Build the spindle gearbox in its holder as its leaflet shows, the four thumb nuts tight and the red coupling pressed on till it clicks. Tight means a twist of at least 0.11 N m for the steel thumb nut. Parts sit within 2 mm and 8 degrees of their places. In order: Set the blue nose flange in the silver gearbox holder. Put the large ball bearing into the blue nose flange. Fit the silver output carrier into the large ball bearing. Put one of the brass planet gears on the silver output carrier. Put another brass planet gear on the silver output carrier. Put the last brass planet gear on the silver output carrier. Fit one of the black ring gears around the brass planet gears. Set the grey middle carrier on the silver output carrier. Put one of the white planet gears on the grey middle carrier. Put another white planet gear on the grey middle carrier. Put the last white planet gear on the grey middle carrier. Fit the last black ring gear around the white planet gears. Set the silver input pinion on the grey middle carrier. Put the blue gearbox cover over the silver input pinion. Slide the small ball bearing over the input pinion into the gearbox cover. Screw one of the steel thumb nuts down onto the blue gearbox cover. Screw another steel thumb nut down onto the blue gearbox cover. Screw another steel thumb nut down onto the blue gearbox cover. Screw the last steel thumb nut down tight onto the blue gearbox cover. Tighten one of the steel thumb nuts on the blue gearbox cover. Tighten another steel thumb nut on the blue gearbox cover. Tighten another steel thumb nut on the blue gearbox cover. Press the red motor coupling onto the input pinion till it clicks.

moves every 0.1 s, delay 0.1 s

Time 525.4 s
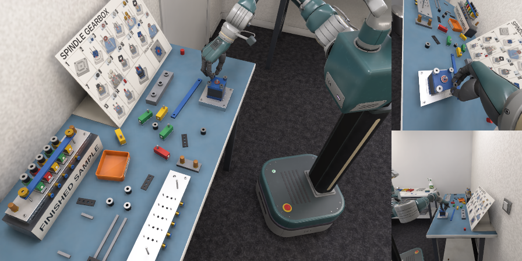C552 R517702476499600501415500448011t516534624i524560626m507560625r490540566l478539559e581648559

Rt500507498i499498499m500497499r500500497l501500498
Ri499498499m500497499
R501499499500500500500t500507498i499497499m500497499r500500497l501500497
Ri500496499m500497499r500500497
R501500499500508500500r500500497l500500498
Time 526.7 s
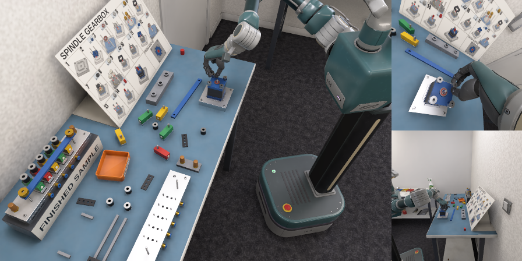C552 R517702475500600499421500561007t515535624i524558625m507557624r490541557l478541552e564639541

R500500501501561499500e480484454
R500500502501560499500e485485457
R500500501502560499500t504512496i499498499r499501500
R499500501501561499500e491495471
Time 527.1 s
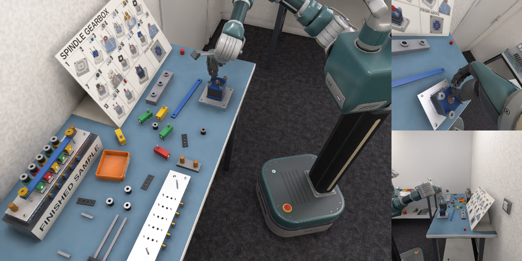C552 R517703475500600500490500600007t514535624i524557625m507557624r490542556l478542551e555633523

R499500501501561500500
R499498501501561500500e495502488
R500499502500560500500
R499499501500560500500
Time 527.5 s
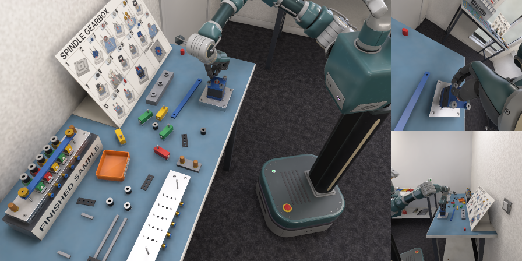C552 R517703475500600501567499575007t514535624i524557625m506558625r490543556l478542551e552633514

R500499501500560500500
R500499501499561500500
R500498502499561500500
R500498501499561500500t504510497m499495498e515511540
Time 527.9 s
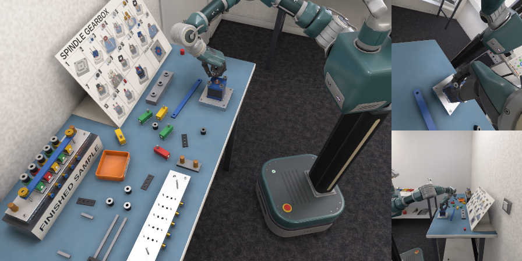C552 R517703475500600501600500503007t515536624i524558625m507559625r490543556l478542551e552637519

R501499501500561500500e520515547
R501499500500561500500e525519552
R501498500499561500500
R501499500499560501500e536513549
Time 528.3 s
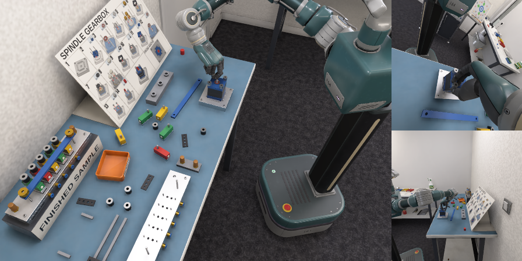C552 R517703476501600502570500428007t516537624i524559625m506559625r490543556l478542551e559641536

R502498499500560501500
R502498499500560501500
R501499498499556501500
R501499498498552501500
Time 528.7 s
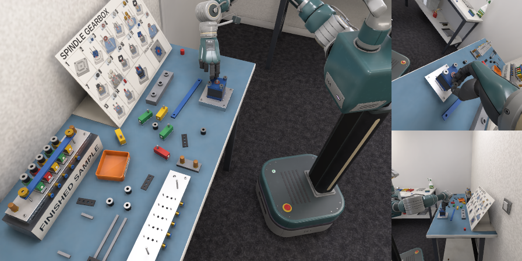C552 R517703476501600502496502400007t515537624i524559625m506559625r490543556l478542551e573643552

R501499498498539501500
R500498498499521501500
hold
hold
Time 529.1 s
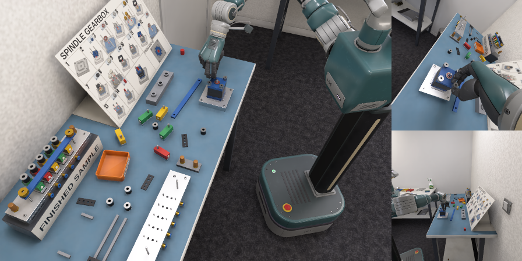C552 R517703476500600500454500411008t514536624i524558625m506560625r490543556l478542551e582640557

R500499499
Rt504508498i499497499m500496498
Rt501503499i500499499m500499499
Rt500499500i500501500m500501500
Rt500499500i500501500m500502500
Rt500499500i500502500m500503500
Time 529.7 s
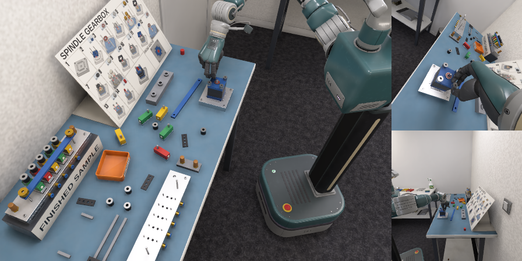C552 R517703476500600500454500411010t514534624i524559625m506559625r490543556l478542551e582640557

Rt500499500
hold
Rt500499499
R501499499t500498499i500502500m500502500
R501496499t500498500e500505502
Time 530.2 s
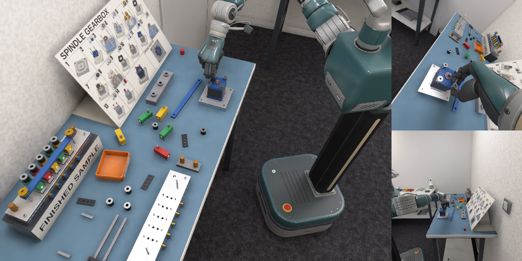C552 R517703476500600500454500411014t514533624i524561625m506562625r490543556l478542551e582640557

R501493499i500502500r500500503l501498502e501505503
Rt501498500r500499504l501498503e501505503
Rt501499500i499501500r501497504l501498506
Rr500499505
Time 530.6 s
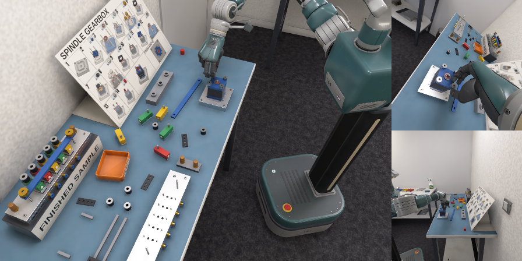C552 R517701476499600500453500412018t514530624i524563625m506564625r490542559l479540553e582641557

Rm501500500r500499505l500499503
Rr500500504l500500502
R501499499500490500500t500499500i500501500m500501500l500500502e495511501
R500498499500472500500e484524498
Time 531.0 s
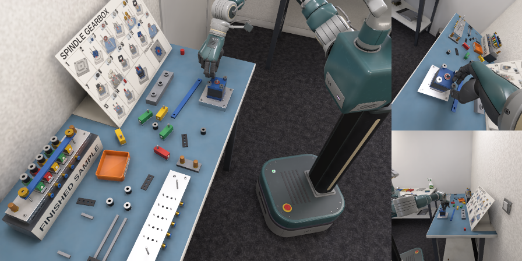C552 R517701476500600500453500412019t515530624i523564625m506564625r490540565l478539558e582641557

R499498500500456500500r500500501
R499498500500448500500
R500498498499445501500
R501499498499444501500
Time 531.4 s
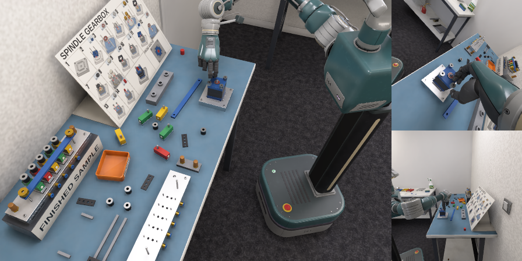C552 R516701476500600501502501400021t515529624i523565625m506565625r490540566l478539559e573648554

R501500498499444501500
R501500498500444500500e466496458
R501500499501444500500
R501499499501445501500
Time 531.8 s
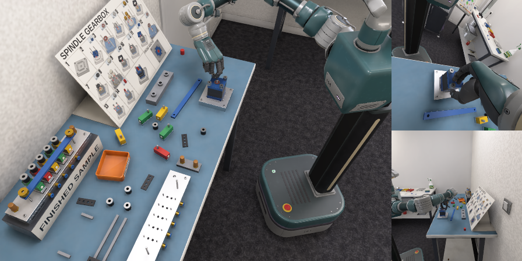C552 R516701476500600499571499430021t515529624i523565625m506565625r490540566l478539559e560649540

R501500499500445501500e479497462
R501500499501445501500e485487463
R502500499501444501500t500502500i500497500m500498500e490479464
R502501500501444501500t501503500i500499500r500500499e495475469
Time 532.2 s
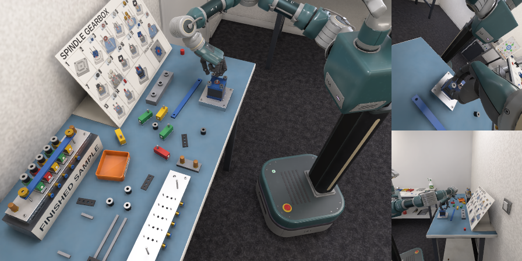C552 R516701475500600498600500498021t515529624i523565625m506565625r490540566l478539559e551646525

R502503500501444501500t500500501m501500500r499500500e500475475
R502504501501445501500t500501500i500499500m500499500r499500500e503477483
R502504500501453501500t501507498i500496499m500496499r500500498l501500499e504485491
R502502500500472500500t500504500i500497500m500497500r501500500l501500500
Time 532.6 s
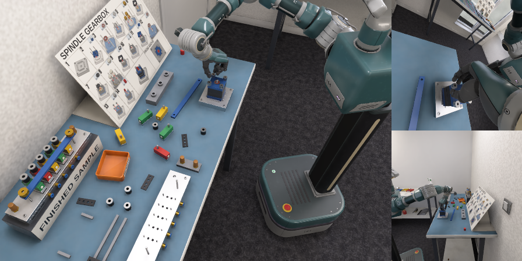C552 R517702475500600500573500568019t515530624i523563625m506564625r489540566l478539559e551636516

Rt500502501i500496501m500496501
Rt499497501i500497501m500496501r500500501l500500501
Ri500495500m500495500
Ri500493500m500499500
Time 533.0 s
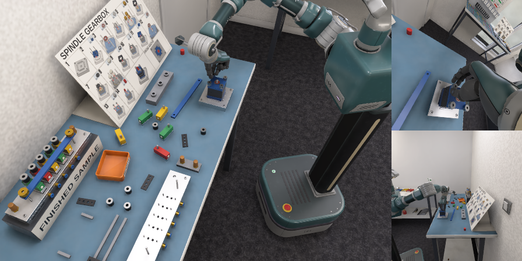C552 R517702475501600500554500584012t515532625i524559626m506559626r490540566l479539559e552635515

hold
Rt500504499i500498499m500498499
Rt501510498i499496498m500494498r500500499l500500499
Rt501510498i499496498r500500497l501500497
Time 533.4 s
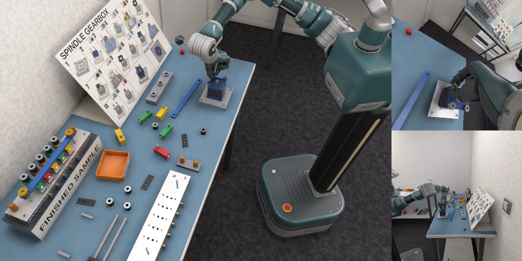C552 R517702475500600500555500584010t515531625i524554626m506558626r490540566l479539560e552635515

R501499499500504500500t501510497i498495497m499494497
R501499499500514500500t501511496i498494497m499493496r500500497l501501497
R501499499501524500500t501512496m499492496r500500497
R500499499501528500500r500500497l500500498
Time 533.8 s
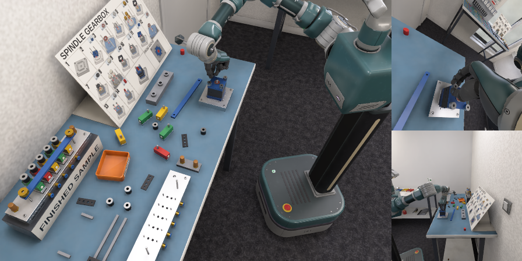C552 R517703475501600500561500580007t515534624i523554625m506557625r490540563l479539556e551635515

R500499498500529500500r500500497l500500498
R500498499500529501500t503512497i499494498l500500498
R500498499500529501500t504513496i499493498m500490496r500501497l500501498
R500499499500529500500t505515495i498492497m500489495l500501498
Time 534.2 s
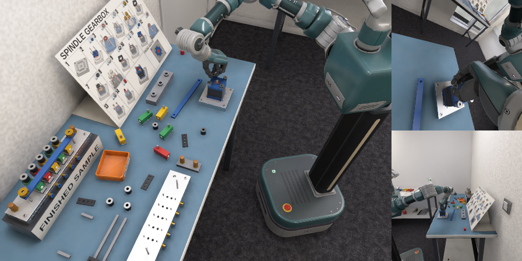C552 R517703475500600500586500550006t513535624i524554625m506558626r490540559l479540554e551637516

R500499499500529500500t506515495m500487494e502502508
R500499499500529500500r500501499l500501499
R500498498500529501500t507515495i498494498m499486493l500501499
R500499498500529500500
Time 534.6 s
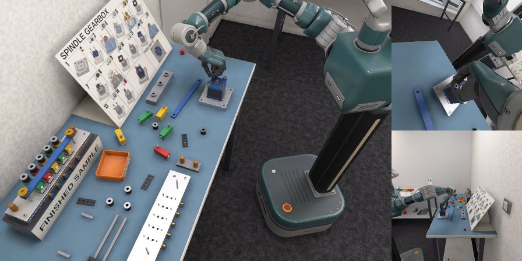C552 R517703475501600500599499513004t514536624i523551624m507559626r490541557l478541552e552638519

R500499499500529500500i499498499r499501499
R500500499500529500500
R500500499500525501500
R499500498500515501500t499510496r500501499
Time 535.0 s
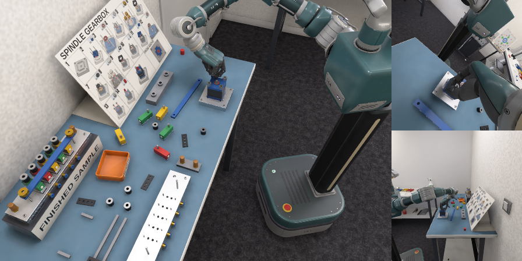C552 R517702476501600500597499474000t518539623i522549623m508560626r490542556l478542551e554639526

Rt498509497i500497499
hold
hold
Rt499508497i499498499
